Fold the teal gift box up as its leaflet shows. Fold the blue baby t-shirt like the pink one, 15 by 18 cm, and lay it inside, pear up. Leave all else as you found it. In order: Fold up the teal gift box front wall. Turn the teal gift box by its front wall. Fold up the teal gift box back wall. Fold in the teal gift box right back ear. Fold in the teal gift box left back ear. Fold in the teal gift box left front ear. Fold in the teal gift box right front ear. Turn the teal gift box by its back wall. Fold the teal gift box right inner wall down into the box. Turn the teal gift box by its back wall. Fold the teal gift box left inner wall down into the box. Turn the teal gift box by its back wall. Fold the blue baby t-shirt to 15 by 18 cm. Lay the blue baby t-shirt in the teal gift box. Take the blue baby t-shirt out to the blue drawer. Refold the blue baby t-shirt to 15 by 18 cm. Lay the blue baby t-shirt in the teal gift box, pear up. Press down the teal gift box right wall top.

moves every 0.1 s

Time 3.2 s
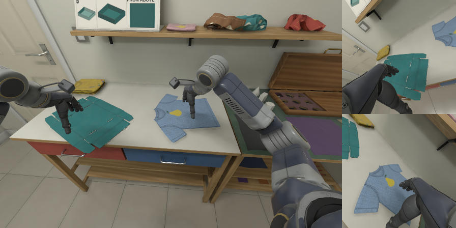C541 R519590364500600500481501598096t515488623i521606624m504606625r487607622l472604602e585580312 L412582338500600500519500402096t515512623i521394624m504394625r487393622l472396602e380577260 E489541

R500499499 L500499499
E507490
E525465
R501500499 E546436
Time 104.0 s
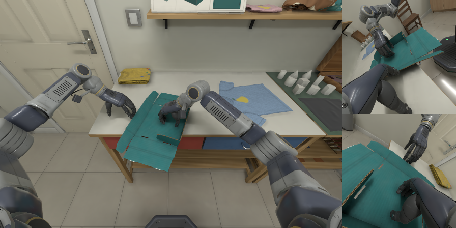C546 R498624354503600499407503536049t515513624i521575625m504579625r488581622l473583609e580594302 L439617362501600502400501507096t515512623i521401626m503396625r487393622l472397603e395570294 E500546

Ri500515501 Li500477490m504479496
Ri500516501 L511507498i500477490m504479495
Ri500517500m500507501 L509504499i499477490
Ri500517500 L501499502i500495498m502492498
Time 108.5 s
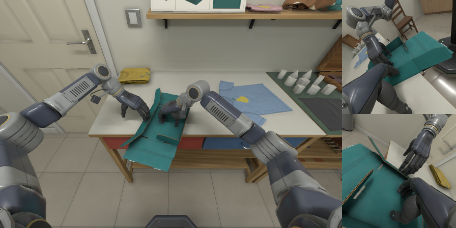C546 R498624354503600499407503536051t515513624i521580625m504579625r488581622l473583609e580594302 L456618358497600501401497517096t515512623i521399625m504397626r487393622l472397603e400569298 E500546

Lm500485497
Rm499507502 Li502481491
Ri501510501
hold
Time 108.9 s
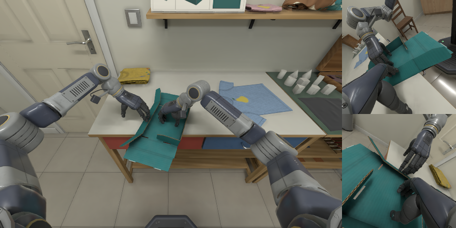C546 R498624354503600499407503536051t515513624i521580625m504579625r488581622l473583609e580594302 L456618358497600501401497517096t515512623i522392623m504393625r487393622l472397603e400569298 E500546

Rm500508502
Li500487493
Ri501511501m500508502
Li499490495
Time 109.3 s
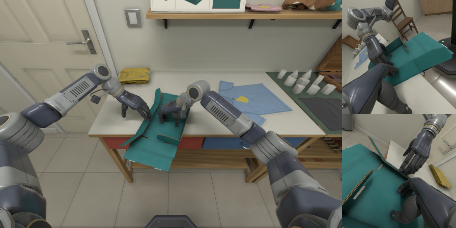C546 R498623355503600499407503537051t515513624i521580626m504579625r488581622l473583609e580594302 L457618358498600501402498517096t515512623i522387621m504395625r487393622l472397603e400570298 E500546

Rm500509502 Li499494497
Li499496497
Li499498498
Rm499508501 Li499499499m500486498
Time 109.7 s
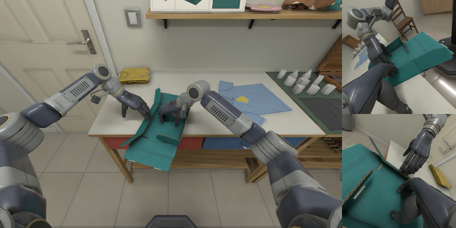C546 R498623355503600499407503537052t515513624i521580626m504580626r488581622l473583609e579594302 L457618358498600501402498517096t515512623i522386620m504396625r487393622l472397603e400570298 E500546

Li499502501
L504508499i499505503
Li499507503m500484497
Li499508503m500483497
